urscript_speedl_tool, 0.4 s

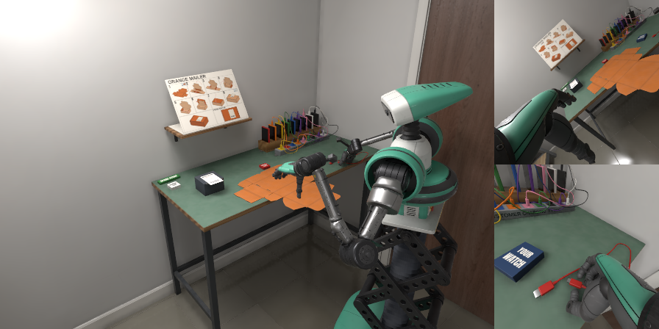R 529 917 1953, -39 91 16, 38 0 93, 13, tips 17 27 106, 17 67 107, 6 44 74, -10 40 66, -22 39 59. L 138 635 1176, -12 96 24, 44 27 -86, 96, tips 15 12 123, 21 -106 124, 4 -106 125, -13 -107 122, -28 -104 102. Base. Camera 1763, -2 42 91, 100 4 0

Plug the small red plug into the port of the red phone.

speedl(in_tool([0.000, 0.000, 0.000, 0.00, 0.00, 0.00]), a=5) # right
rq_move(250) # right
set_thumb([0.001, 0.013, -0.002]) # right
set_index([0.003, -0.011, -0.006]) # right
set_middle([0.000, 0.000, -0.011]) # right
set_ring([0.000, 0.000, -0.011]) # right
set_little([0.002, 0.000, -0.008]) # right
speedl(in_tool([0.000, 0.000, 0.000, 0.00, 0.00, 0.00]), a=5) # left
rq_move(0) # left
set_thumb([0.000, 0.000, 0.000]) # left
set_index([0.000, 0.000, 0.000]) # left
set_middle([0.000, 0.000, 0.000]) # left
set_ring([0.000, 0.000, 0.000]) # left
set_little([0.000, 0.000, 0.000]) # left
set_base([0.000, 0.000, 0.000])
